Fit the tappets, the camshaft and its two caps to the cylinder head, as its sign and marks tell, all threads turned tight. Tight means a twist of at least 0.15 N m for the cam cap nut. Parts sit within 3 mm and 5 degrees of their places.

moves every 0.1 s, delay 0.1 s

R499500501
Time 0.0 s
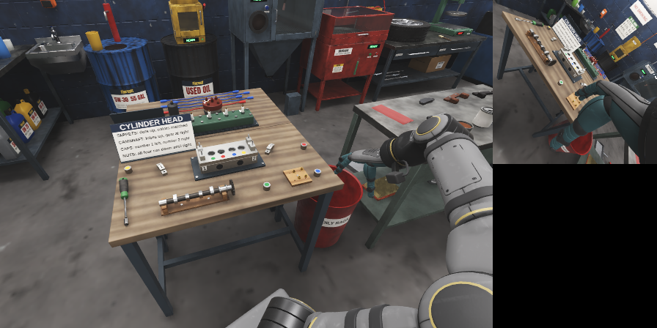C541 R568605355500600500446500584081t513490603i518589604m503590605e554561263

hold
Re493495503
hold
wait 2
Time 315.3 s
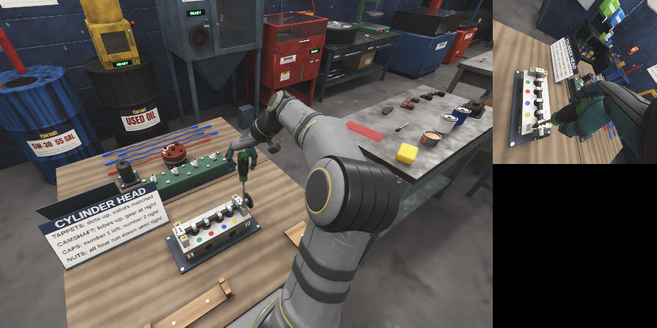C541 R501611380505600501401505513041t512512604i521566605m506566605e535553299

R500493499505423481500
R500495498508424482500
R500497497511428484500
R500498496513435486500
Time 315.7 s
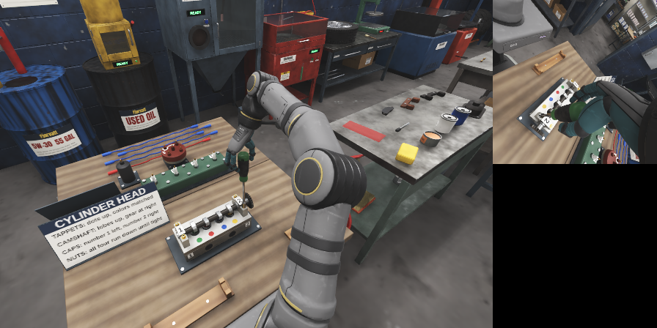C541 R497610381517597517425524439041t512512604i521566605m506566605e529564316

R499499497510453491500
hold
hold
R500500500501496499500
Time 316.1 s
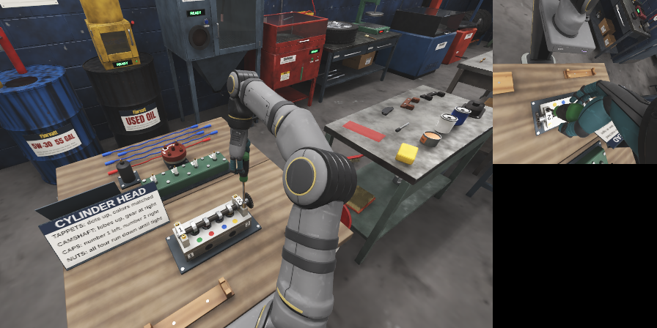C541 R502608380513593534465537414041t512512604i521566605m506566605e532562316

hold
hold
R500500500500502500500t500503500i499497500m500497500
R500500501500506500500t500506500i499495500m500495500
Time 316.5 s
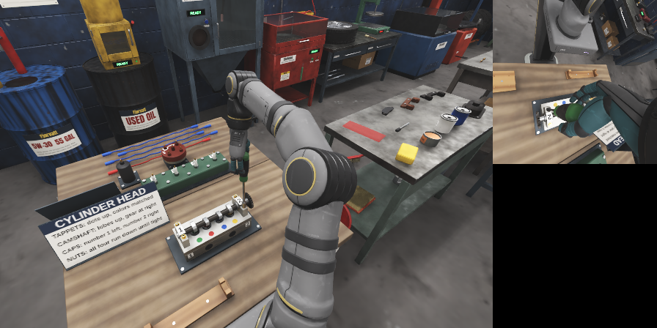C541 R496610380513593535466538414041t512512604i521566605m506566605e526563316

R499500501500517500500i500495500
R499499501500529500500t500505500i500495500m500495500
R498499501500546500500t500499500i500498500m499500500
R498499502500560500500t500505499i500498499m500498499
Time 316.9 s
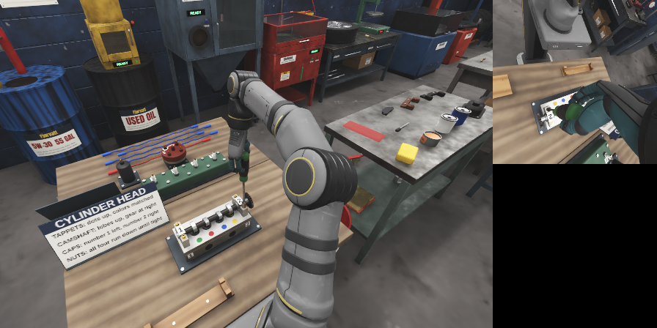C541 R496610380520593532451538422031t513517604i520560605m506561605e526563316

R498500503500570500500t501511498i499496499m500495498
R498500504500575500500t501515497i499494499m500493498
R499500504500577500500t501513497i499494499
R500500504500578500500t501513497i499492498m499491498e495486478
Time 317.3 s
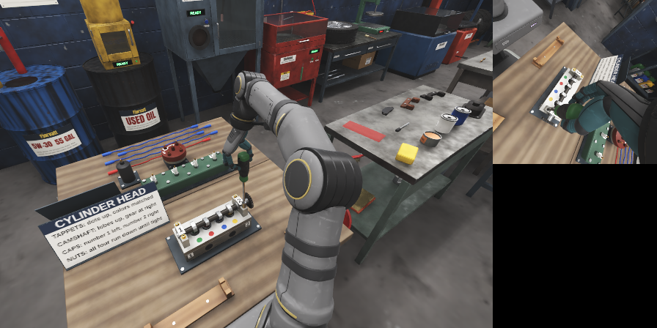C541 R496610380537592511411538474028t513520604i520559605m506561605e525560312

R501500504501578500500
R501500504501578500500
R502500504501577500500i500493499m500492498
R502499504501577500500
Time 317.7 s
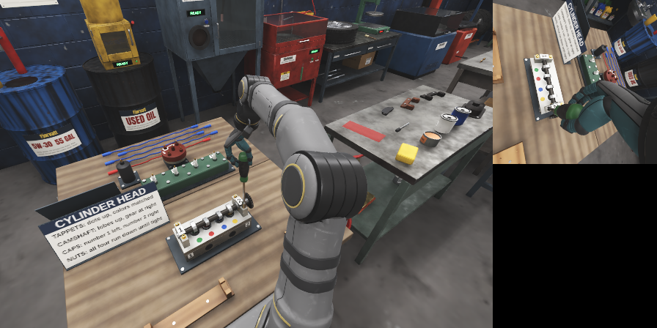C541 R496610381533592481421538547028t513519604i519558605m505561605e522556305

R503499503500577501500
R504500502500578501500
R504500501500578500500
R504500500500578500500
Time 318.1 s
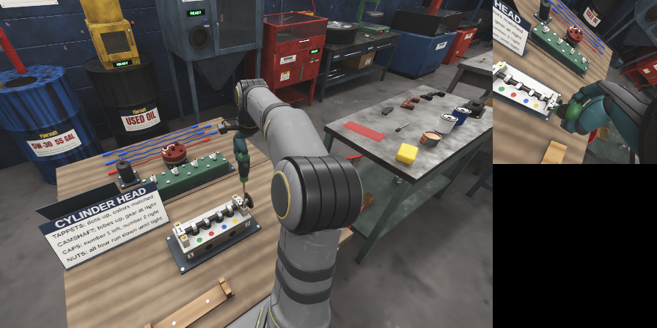C541 R496610381508592463480538590028t513519604i520558605m505561605e518553299

R504500500500578500500
R503500499500578500500
R503500498500578499500
R502500498500578499500
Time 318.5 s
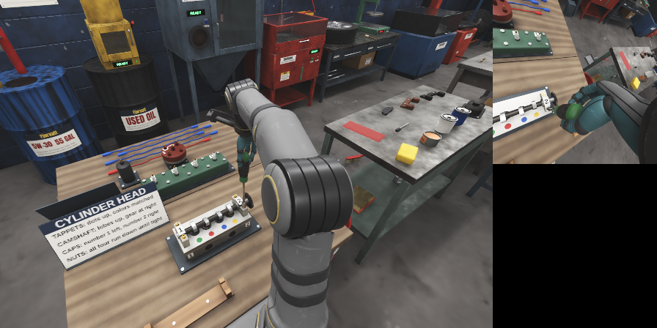C541 R502609380478592468552538576028t513519604i520558605m505561605e521551297

R502500498500578499500e496506515
R502500497500578500500
R501500497500578500500
R500500496500578500500
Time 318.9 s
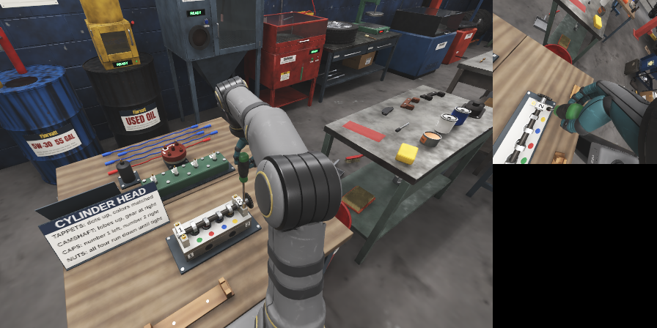C541 R497610381462593495592538513028t513519604i520558605m505561605e513554301

R499500497500578500500
R498500497500576500500
R498500498500567500500
R498500498500555500500
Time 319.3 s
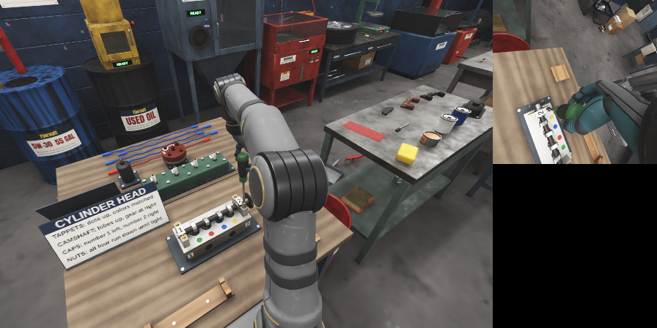C541 R497610381470592524572538442028t513519604i520558605m505561605e512556307

R499500499500536500500
R499500500500520500500
hold
hold
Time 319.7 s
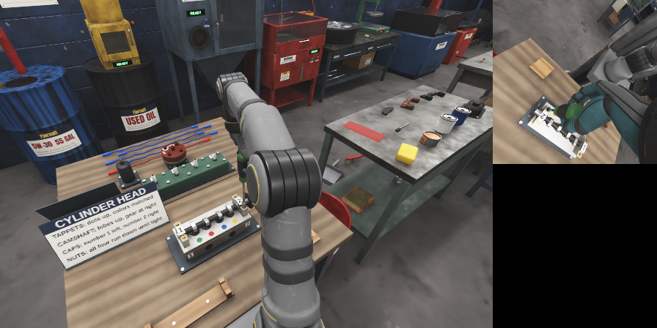C541 R502609379482593533545538419028t513519604i520558605m505561605e517556309

hold
hold
R500500501500498501500t500510498i499495499m500494499
R500500501500494501500t500503500i500498500m500498500
R501500501500484501500t500499500i500501500m500501500
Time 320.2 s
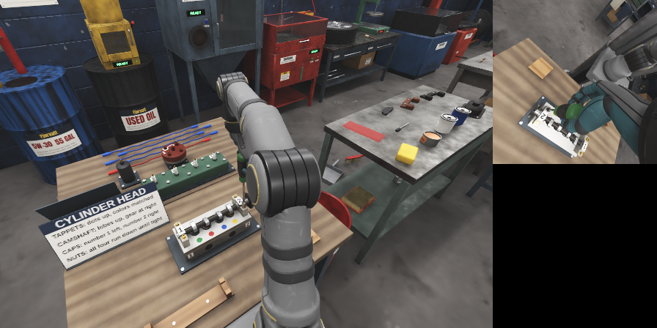C541 R502609380482593533544538419028t513519604i520558605m505561605e517556309

R501500501500471500500t500499500i500501500m500501500
R502500502500454500500t500499500i500502500m500502500
R502500503500440500500t500498500i500503500m500503500e506494488
R502499503500430500500t500497500i500504500m500504500
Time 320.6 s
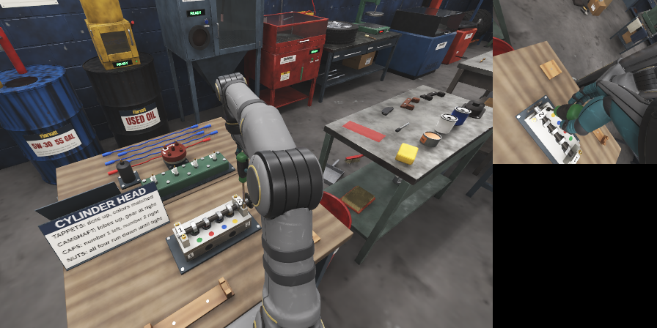C541 R497610381472593526567538436032t513517604i520560605m505562605e511557308

R501499504500425500500i500504500m500502500
R501499504501423500500i500503500
R500500504500423500500
R499500503500423499500t500499500
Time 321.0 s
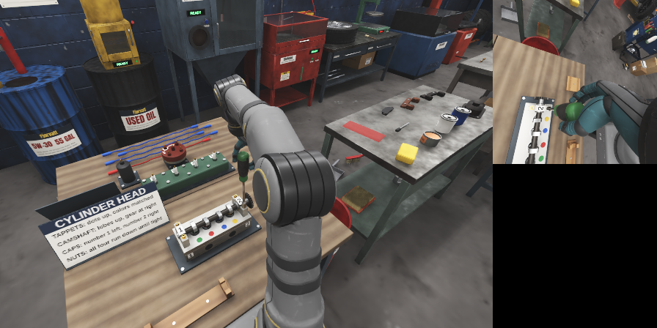C541 R497610381462592499592538502038t513514604i520564605m505565605e513555304

R498500503500423499500
R498499503501422500500
R498500502500422500500
R498499502501422500500
